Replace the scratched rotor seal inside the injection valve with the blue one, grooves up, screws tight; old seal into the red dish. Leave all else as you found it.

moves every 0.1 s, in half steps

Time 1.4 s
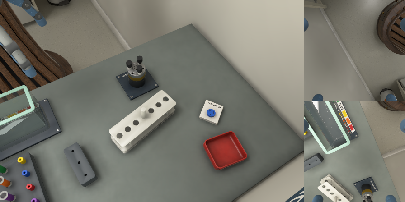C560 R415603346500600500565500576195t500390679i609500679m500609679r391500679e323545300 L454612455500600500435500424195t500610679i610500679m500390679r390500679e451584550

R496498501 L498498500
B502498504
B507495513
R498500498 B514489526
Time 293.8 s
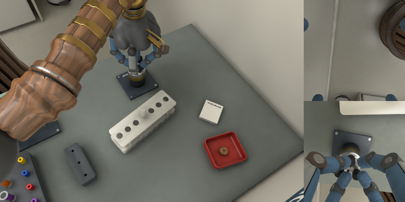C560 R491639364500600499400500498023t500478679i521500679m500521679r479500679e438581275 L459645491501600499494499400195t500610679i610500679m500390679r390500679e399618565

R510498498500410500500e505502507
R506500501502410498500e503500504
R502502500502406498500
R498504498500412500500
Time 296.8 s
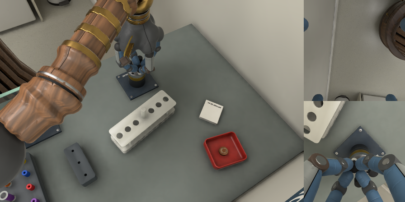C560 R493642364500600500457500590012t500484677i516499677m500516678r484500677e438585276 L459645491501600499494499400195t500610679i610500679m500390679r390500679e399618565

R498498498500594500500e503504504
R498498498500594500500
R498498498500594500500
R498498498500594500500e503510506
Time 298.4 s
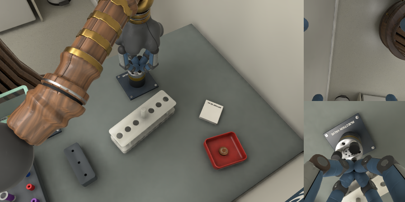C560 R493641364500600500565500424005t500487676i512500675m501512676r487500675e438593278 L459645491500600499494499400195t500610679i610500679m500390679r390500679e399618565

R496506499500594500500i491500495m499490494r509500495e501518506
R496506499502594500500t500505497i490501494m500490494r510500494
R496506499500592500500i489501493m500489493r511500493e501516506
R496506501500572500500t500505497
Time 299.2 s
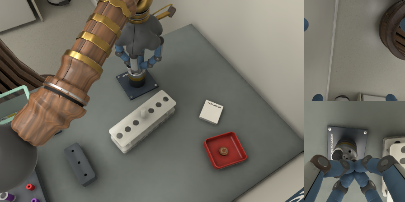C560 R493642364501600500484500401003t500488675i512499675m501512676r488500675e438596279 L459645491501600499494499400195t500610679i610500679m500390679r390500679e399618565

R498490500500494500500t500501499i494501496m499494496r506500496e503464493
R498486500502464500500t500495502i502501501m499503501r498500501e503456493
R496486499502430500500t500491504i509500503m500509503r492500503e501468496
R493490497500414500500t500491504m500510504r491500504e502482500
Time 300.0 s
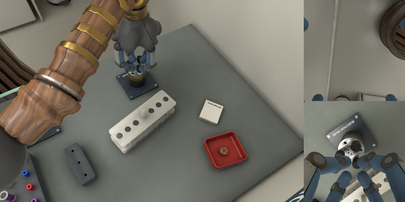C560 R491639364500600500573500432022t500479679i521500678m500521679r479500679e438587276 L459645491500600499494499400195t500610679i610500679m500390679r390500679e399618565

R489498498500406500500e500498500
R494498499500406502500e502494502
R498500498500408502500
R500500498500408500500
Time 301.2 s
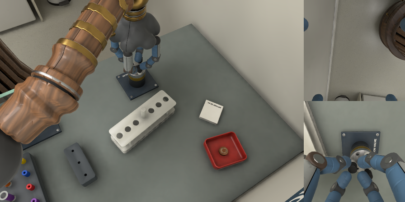C560 R490639364499600500517501598022t500479678i521500678m500521679r479500679e438584276 L459645491501600499494499400195t500610679i610500679m500390679r390500679e399618565

R498498511500404500500
R497498517502404500500e510496512
R498498521502404500500e513492516
R498498521500402498500e513494516
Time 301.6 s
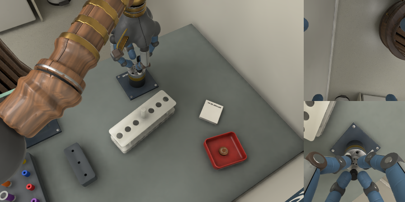C560 R490639368499600500446500584022t500479678i521500678m500521679r479500679e440583278 L459645491500600499494499400195t500610679i610500679m500390679r390500679e399618565

R498500521500402498500e513494516
R498500521500404500500
R501498518500406500500
R504498513500406500500e511502514
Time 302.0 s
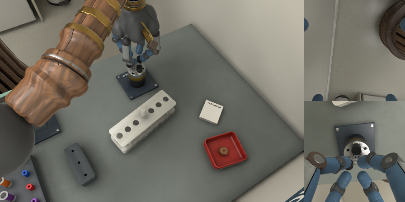C560 R491639372500600499404500526022t500479678i521500678m500521679r479500679e443582281 L459645491501600499494499400195t500610679i610500679m500390679r390500679e399618565

R507500507502406500500e505496507
R507500503502406500500e505494507
R506498499500408500500
R502500500500408498500
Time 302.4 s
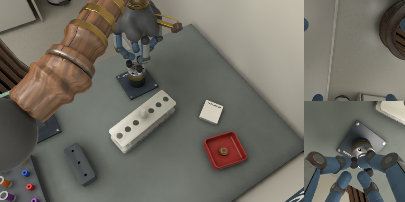C560 R492640374500600499410499456022t500479678i521500678m500521679r479500679e444581283 L459645491501600499494499400195t500610679i610500679m500390679r390500679e399618565

R500500498502408498500e500502502
R497508496502432500500
R497516496500470500500
R498516498
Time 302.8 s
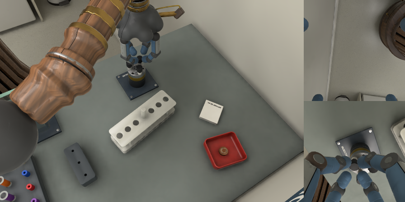C560 R493641374500600500441500419022t500479678i521500678m500521679r479500679e443582282 L459645491500600499494499400195t500610679i610500679m500390679r390500679e399618565

R498506500500500500500
hold
hold
Rm499500500r501500500
Rt500504500i496500500m499495500r505500500
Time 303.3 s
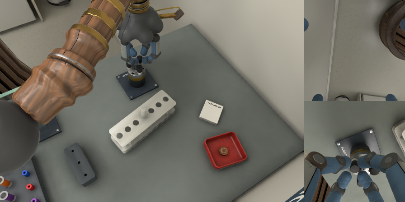C560 R493642374500600500441500419022t500479678i521500679m501521679r479500679e443583282 L459645491501600499494499400195t500610679i610500679m500390679r390500679e399618565

hold
Rt500504500i496500500r505500500
Rt500501499i498500498m500497498r503500498
Rt500504497i492500495m500492495r508500495
Rt500508495i487500492m500486492r513500492
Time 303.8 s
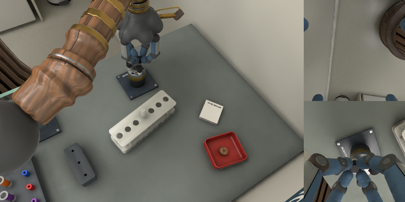C560 R493642374500600500441500419015t500482678i518500678m500517679r483500679e443583282 L459645491501600499494499400195t500610679i610500679m500390679r390500679e399618565

R498498498500524500500t500507496i489500494m500489493r511500493
R498496498500564500500t500506497m500489494r510500494e503500504
R500496498500588500500m500489494r511500494
R498496498500592498500t500507496i487501493m499488493r512500493e500504500
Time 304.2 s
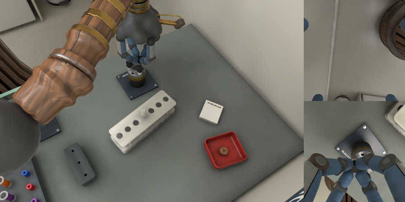C560 R493642374500600500414500449013t500483678i517499677m501516678r484500678e444583283 L459645491500600499494499400195t500610679i610500679m500390679r390500679e399618565

R498498498500594498500t500509495i486501492m499486492r514499492
R500498498500594500500i485501492e503502504
R498498498502594500500i486501492
R498498498500594500500r514500492
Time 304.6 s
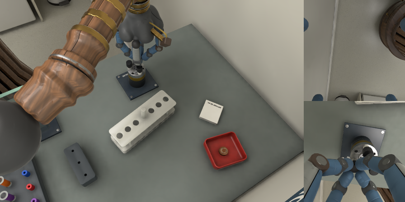C560 R493642374500600500402500518012t500484677i516500677m500516678r484500678e443584283 L459645491501600499494499400195t500610679i610500679m500390679r390500679e399618565

R498498498500594500500e503508506
R498498498500594500500t500508496i488501494m501488493r513500493
R498498498500594500500t500504498i494501497m501494497r507500497e503506506
R498500498500594500500t500501499i497501498m501496498r504500498
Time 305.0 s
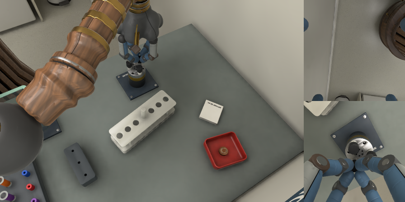C560 R493642374500600500438500578006t500486676i514500676m500513676r487500676e444585283 L459645491501600499494499400195t500610679i610500679m500390679r390500679e399618565

R497504496500594500500e500508502
R497506496500594500500t500500501i497500499m499497499r503500498
R497504496500594500500t500501500i496500499m499496499r505500498e500510502
R497504496500594502500t500502499i495501498m499495498r506500497
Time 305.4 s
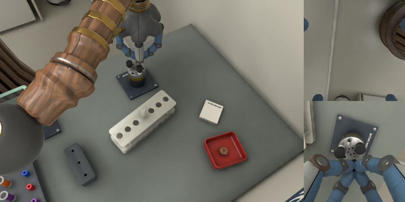C560 R493641374500600500505500600005t500486676i513499676m500512676r488500676e444587283 L459645491500600499494499400195t500610679i610500679m500390679r390500679e399618565

R497506496500594502500t500503498i494501497m500494497r508500496e500510502
R497506496500592500500t500504498i493501496m499492496r509500496
R495506497500592500500t500504498i491501495m499491495r510500495
R495506497500594502500t500505497m499490494r511500494e501512504
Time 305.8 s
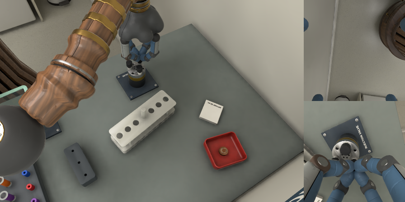C560 R493641374500600500569500572003t500488675i513499676m501511676r488501676e443589283 L459645491501600499494499400195t500610679i610500679m500390679r390500679e399618565

R496506499500594502500t500505497i489501494m499489494r512499493
R496506499500594500500t500505497i488501493m499488493
R496506499500594500500t500505497m499489493e501514504
R494506499500594502500
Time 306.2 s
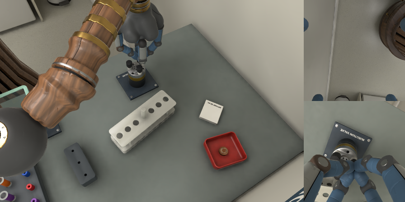C560 R493641374500600500600500509002t500488675i513499676m501511676r488500676e443591284 L459645491501600499494499400195t500610679i610500679m500390679r390500679e399618565

R494506499500594502500e501514504
R496506499502592500500
R496506499502592500500e498516502
R496506501500594500500
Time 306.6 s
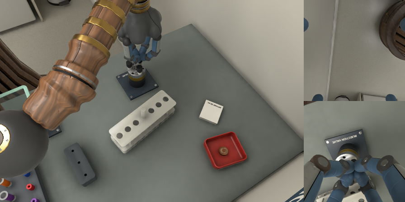C560 R493641373500600500581500441002t500488675i513499676m501511676r488500676e443593284 L459645491501600499494499400195t500610679i610500679m500390679r390500679e399618565

R496506501500594500500e501516506
R496506501502594500500
R496506501502594500500e499518504
R496506501500594500500t500499501i497501499m499497499r504500498
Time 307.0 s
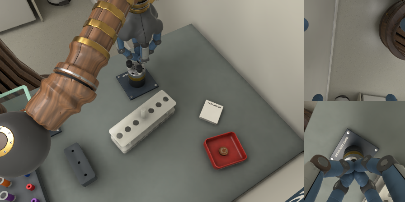C560 R493641373500600500522500402002t500488675i513499676m501511676r488500676e443596285 L459645491501600499494499400195t500610679i610500679m500390679r390500679e399618565

R498506502500584500500t500496503i501501501m499502501r499500501
R498506500502550500500t500496502
R498506500t500502499i495501497m499495497r506499497
Rt500508496i488501493m499487493r513499493
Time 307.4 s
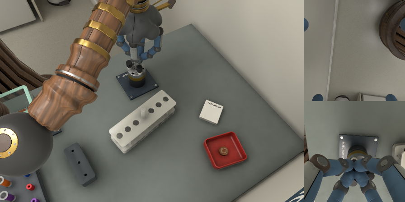C560 R493641373500600500482500402007t500486677i513499676m501512676r488501676e443599286 L459645491501600499494499400195t500610679i610500679m500390679r390500679e399618565

R498506500500498500500t500509495i487501492r513499492
R498504500i488501493r513499493e502492500
R498496500t500501499i493501496m499494496r507499496e504478497
R498490500500490500500t500494501i503501500m499504500r497499500e506464497
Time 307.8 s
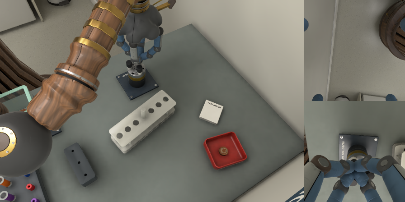C560 R493641373500600500482500402002t500489676i512499676m501511676r488501676e443596285 L459645491500600499494499400195t500610679i610500679m500390679r390500679e399618565

R498488500500458500500t500490503i508501502m499510502r491499502e503458491
R498488500502428500500i509500503m500510503r491500503e501470494
R493492497502412500500i507500503e499486496
R486496492500406500500e497494494
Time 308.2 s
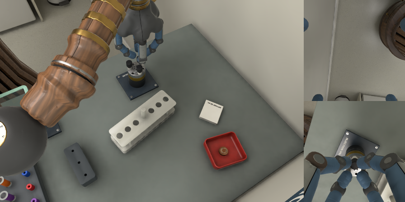C560 R492639374500600500528500404021t500479678i520500678m500520678r480500679e443590284 L459645491501600499494499400195t500610679i610500679m500390679r390500679e399618565

R480498489500404500500e494492491
R474498489500404500500r499500500e489496484
R469498485500402500500e487500482
R469500485500402500500e487500482
